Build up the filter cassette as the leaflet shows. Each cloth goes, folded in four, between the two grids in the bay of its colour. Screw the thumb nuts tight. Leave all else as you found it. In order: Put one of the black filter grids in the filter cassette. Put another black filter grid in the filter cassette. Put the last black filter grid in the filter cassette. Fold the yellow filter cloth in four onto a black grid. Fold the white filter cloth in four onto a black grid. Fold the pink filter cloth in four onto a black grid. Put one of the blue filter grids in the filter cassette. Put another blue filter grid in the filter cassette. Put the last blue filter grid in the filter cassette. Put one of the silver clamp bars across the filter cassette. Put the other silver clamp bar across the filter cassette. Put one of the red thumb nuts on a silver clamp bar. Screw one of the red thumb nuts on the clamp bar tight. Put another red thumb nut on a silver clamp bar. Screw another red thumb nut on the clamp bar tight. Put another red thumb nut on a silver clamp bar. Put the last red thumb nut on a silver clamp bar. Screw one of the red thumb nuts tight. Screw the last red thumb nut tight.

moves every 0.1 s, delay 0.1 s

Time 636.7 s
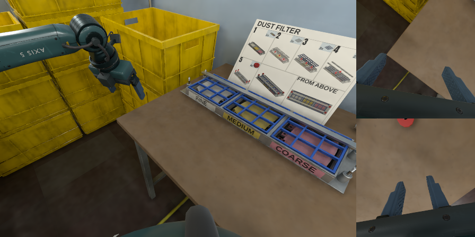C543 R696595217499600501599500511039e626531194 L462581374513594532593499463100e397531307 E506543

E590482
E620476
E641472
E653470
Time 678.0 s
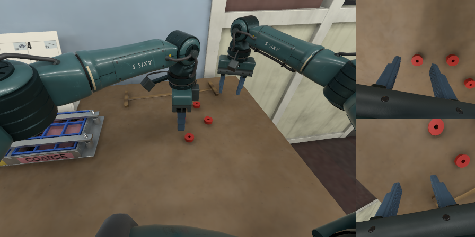C543 R551590389499600499402499520052e589544325 L503590350500600500499500600052e448532300 E483543

B498488498
B498491499
B499493500
hold
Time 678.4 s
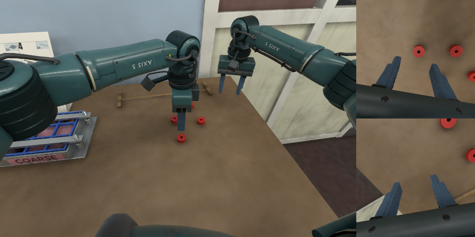C543 R550590389499600499402499520052e588544325 L503590350500600500499500600052e448532300 E483543

hold
hold
L499504501
L499509503500499500496
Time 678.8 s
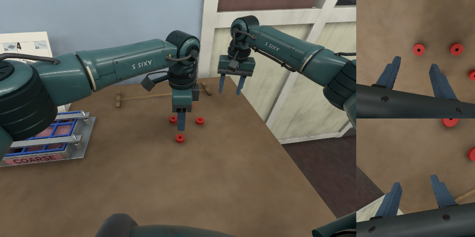C543 R551590389499600499402500520052e588544325 L503590350500600500500500600052e447533300 E483543

L498516504
L498522504500498499500
L499525503
L499524501
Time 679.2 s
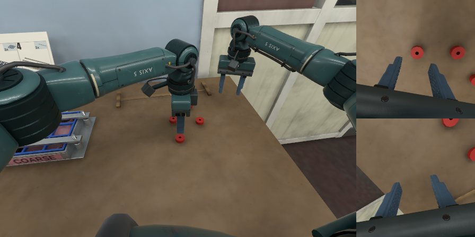C543 R551590389499600499402500520052e588544325 L503596351500600500498500600048e448536300 E483543

L501518500
L500513500
hold
L500502500
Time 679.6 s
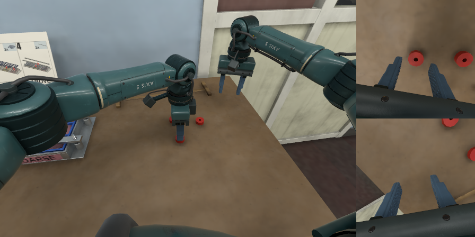C543 R551590389499600499402500520052e588544325 L502604351500600500497500600048e448540300 E483543

hold
hold
L500501500
L500502500
L501503500
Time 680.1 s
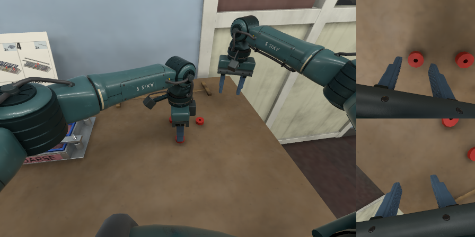C543 R551590389499600499402500520052e588544325 L503605351500600500497500600048e448540300 E483543

L501505500
L501506500
L501506500500500500497
L501505501500500500497
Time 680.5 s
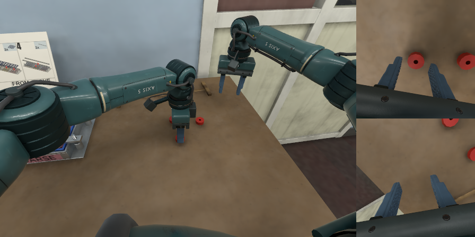C543 R551590389499600499402500520052e588544325 L503607351500600500497500600048e449542300 E483543

L500506501
L500506500
L500506499
L500506500
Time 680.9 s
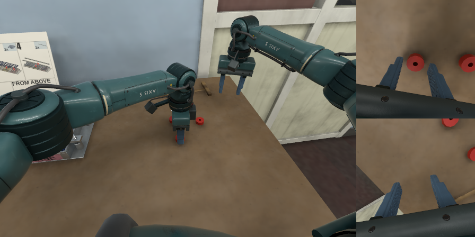C543 R551590389499600499402500520052e588544325 L503609351500600500497500600045e449543300 E483543

L500506500
L500505500
L500503500
hold
